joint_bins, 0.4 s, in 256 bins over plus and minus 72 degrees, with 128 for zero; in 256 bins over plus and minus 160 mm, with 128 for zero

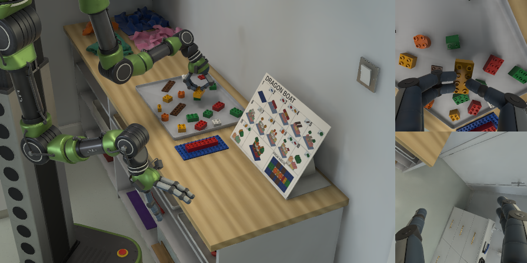R joints 6 -1 116 0 -106 -1, 560 -267 973, 75 -7 -66, 66 -5 75, 126, tips 0 -75 146, 12 74 147, -12 74 147. L joints 64 6 91 36 -78 115, 332 601 846, 0 0 -100, 100 1 0, 14, tips 0 16 129, 12 -15 131, -12 -16 131. Torso joints 697. Base. Camera 1057 -1452 2106, -28 78 -56, 94 33 0

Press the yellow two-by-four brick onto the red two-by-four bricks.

128 128 128 128 128 128 255 128 128 128 128 128 128 128 128 128 103 115 144 130 122 125 0 128 128 128 128 128 128 128 128 128 128 128 128 128
